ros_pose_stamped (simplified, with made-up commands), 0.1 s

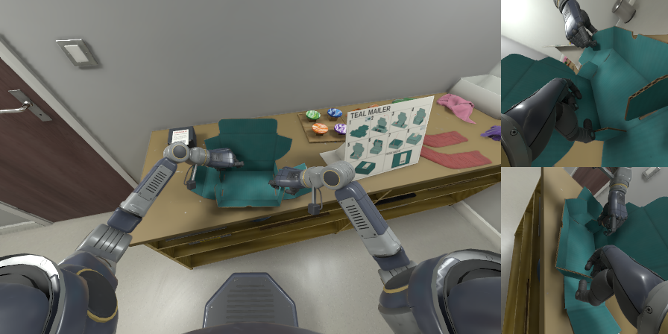R 441 -125 862, 21 0 -98, 38 92 8, 11, tips 17 29 106, 17 66 107, 6 43 74, -10 40 66, -21 39 60. L 546 73 869, 39 -23 -89, 0 97 -25, 29, tips 16 -16 107, 16 -78 107, 6 -44 74, -10 -40 66, -21 -39 60. Base. Head -1 51. Camera 107 -2 1417, 63 -1 -78, -1 -100 0
right_pose: {position: {x: 0.4414, y: -0.1255, z: 0.8624}, orientation: {x: 0.198, y: 0.975, z: 0.020, w: 0.102}}
right_gripper: {position: 0.0111}
right_thumb: {thumb_x: 0.0171, thumb_y: 0.0286, thumb_z: 0.1064}
right_index: {index_x: 0.0174, index_y: 0.0659, index_z: 0.1074}
right_middle: {middle_x: 0.0064, middle_y: 0.0434, middle_z: 0.0742}
right_ring: {ring_x: -0.0098, ring_y: 0.0402, ring_z: 0.0664}
right_little: {little_x: -0.0208, little_y: 0.0391, little_z: 0.0598}
left_pose: {position: {x: 0.5462, y: 0.0726, z: 0.8687}, orientation: {x: -0.025, y: 0.972, z: -0.124, w: 0.198}}
left_gripper: {position: 0.0292}
left_thumb: {thumb_x: 0.0156, thumb_y: -0.0164, thumb_z: 0.1067}
left_index: {index_x: 0.0160, index_y: -0.0776, index_z: 0.1073}
left_middle: {middle_x: 0.0060, middle_y: -0.0437, middle_z: 0.0742}
left_ring: {ring_x: -0.0098, ring_y: -0.0397, ring_z: 0.0661}
left_little: {little_x: -0.0209, little_y: -0.0394, little_z: 0.0600}
base: {forward: 0.0000, left: 0.0000, turn_left: 0.000}
head: {pan: -0.009, tilt: 0.888}

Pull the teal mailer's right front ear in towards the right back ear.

right_pose: {position: {x: 0.4421, y: -0.1252, z: 0.8620}, orientation: {x: 0.198, y: 0.975, z: 0.019, w: 0.102}}
right_gripper: {position: 0.0082}
right_thumb: {thumb_x: 0.0170, thumb_y: 0.0295, thumb_z: 0.1063}
right_index: {index_x: 0.0173, index_y: 0.0618, index_z: 0.1074}
right_middle: {middle_x: 0.0061, middle_y: 0.0436, middle_z: 0.0749}
right_ring: {ring_x: -0.0099, ring_y: 0.0410, ring_z: 0.0661}
right_little: {little_x: -0.0204, little_y: 0.0391, little_z: 0.0598}
left_pose: {position: {x: 0.5473, y: 0.0731, z: 0.8605}, orientation: {x: -0.026, y: 0.972, z: -0.132, w: 0.195}}
left_gripper: {position: 0.0309}
left_thumb: {thumb_x: 0.0195, thumb_y: -0.0144, thumb_z: 0.1067}
left_index: {index_x: 0.0160, index_y: -0.0777, index_z: 0.1073}
left_middle: {middle_x: 0.0060, middle_y: -0.0437, middle_z: 0.0747}
left_ring: {ring_x: -0.0099, ring_y: -0.0397, ring_z: 0.0652}
left_little: {little_x: -0.0212, little_y: -0.0390, little_z: 0.0596}
